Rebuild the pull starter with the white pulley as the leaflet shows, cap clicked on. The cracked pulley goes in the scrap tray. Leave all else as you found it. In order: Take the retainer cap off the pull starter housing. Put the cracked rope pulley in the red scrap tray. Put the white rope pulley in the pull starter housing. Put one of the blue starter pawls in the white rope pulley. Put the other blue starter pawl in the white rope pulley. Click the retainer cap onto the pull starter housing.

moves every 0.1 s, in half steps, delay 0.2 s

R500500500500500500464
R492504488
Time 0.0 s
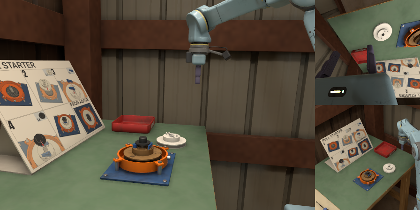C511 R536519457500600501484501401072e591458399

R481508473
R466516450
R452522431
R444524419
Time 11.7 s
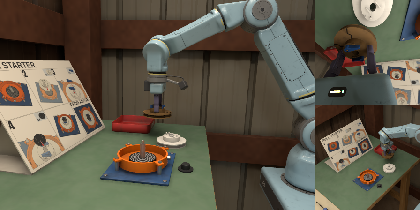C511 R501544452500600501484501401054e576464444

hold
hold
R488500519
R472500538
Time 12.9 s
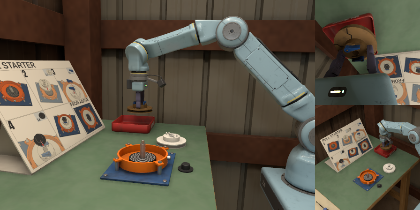C511 R482545478500600501486501401054e561478456

R488532514
R497518503
hold
R500502500
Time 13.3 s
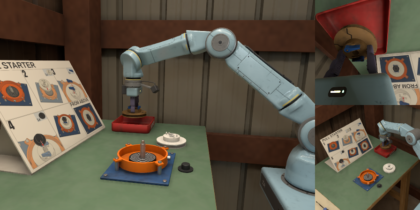C511 R478551485500600501487501401054e554487461

hold
hold
R501522496
R502542494
R501546496
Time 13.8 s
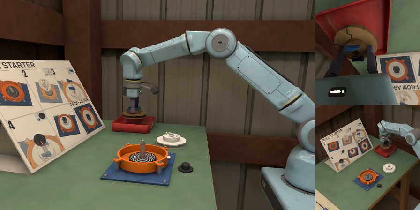C511 R478552485500600501487501401054e554487461

R501536498
R501528498
R501522498
hold
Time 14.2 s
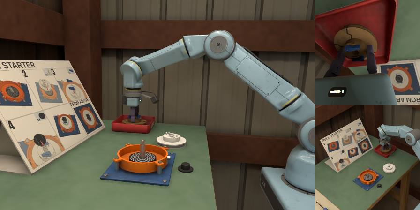C511 R478561484500600501487501401054e553488461

R500506500
hold
hold
R500506500500500500515
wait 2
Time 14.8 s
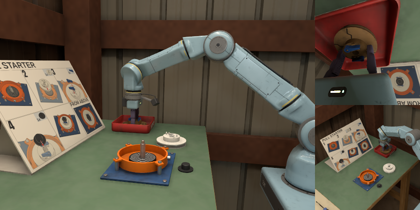C511 R478563484500600501487501401055e553489461

hold
hold
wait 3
R499474497
R500448494500502500500
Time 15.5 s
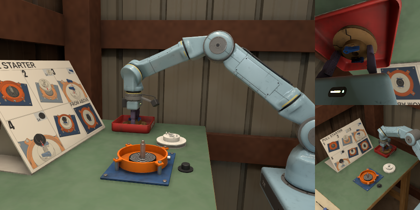C511 R478563484500600501487501401070e553489461

R513434479500508500500
R526438463500514500500
R542456439500520500500
R553482422498522499500
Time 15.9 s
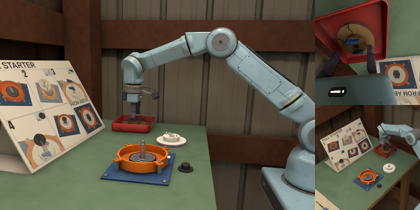C511 R479555482500600501484501401070e555485459

R557498415501522498500
R560500414501520498500
R561498412500520500500
R561498412500520500500
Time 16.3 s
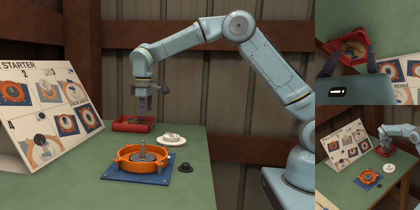C511 R490549466500600501468501405070e565473449

R561500412498522499500
R555506421499522497500
R542524439501518498500
R527540459500512500500
